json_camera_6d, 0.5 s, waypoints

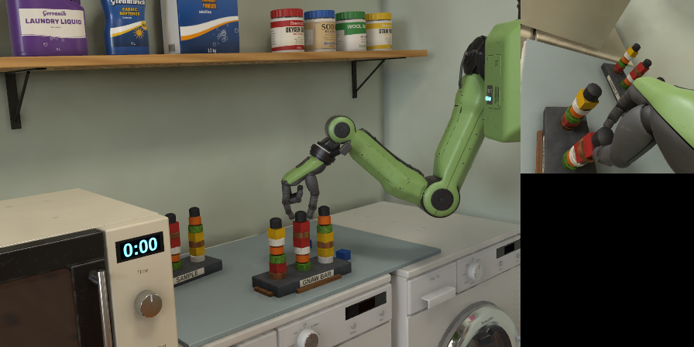R 95 95 1377, 5 98 17, -100 6 -4, 17, tips 14 24 125, 15 67 126, 7 45 69, -10 42 61. Base. Camera 508, -5 -98 -17
{"arm": {"position": [0.095, 0.095, 1.377], "rotation": [0.045, 0.163, -0.986, -0.998, 0.058, -0.036], "gripper": 0.017, "thumb": [0.014, 0.024, 0.125], "index": [0.015, 0.067, 0.126], "middle": [0.007, 0.045, 0.069], "ring": [-0.010, 0.042, 0.061]}, "base": [0.000, 0.000, 0.000]}

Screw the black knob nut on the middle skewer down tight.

{"arm": {"position": [0.095, 0.095, 1.377], "rotation": [0.044, 0.165, -0.985, -0.998, 0.059, -0.035], "gripper": 0.005, "thumb": [-0.001, 0.034, 0.124], "index": [0.030, 0.058, 0.125], "middle": [0.007, 0.045, 0.069], "ring": [-0.010, 0.042, 0.061]}, "base": [0.000, 0.000, 0.000]}
